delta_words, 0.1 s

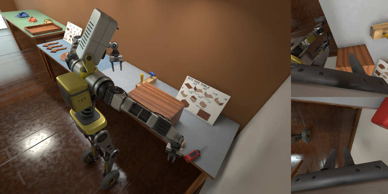R 280 1022 503, -4 98 -20, 92 -4 -40, 24. L -187 746 1188, 13 94 -32, 93 0 36, 60. Base. Camera 1780, 6 66 75, 100 -9 0

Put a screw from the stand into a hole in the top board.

R right 23 up 32 away 36 tipaway 2 cw 7 tipright 1 L right 0 B500500500
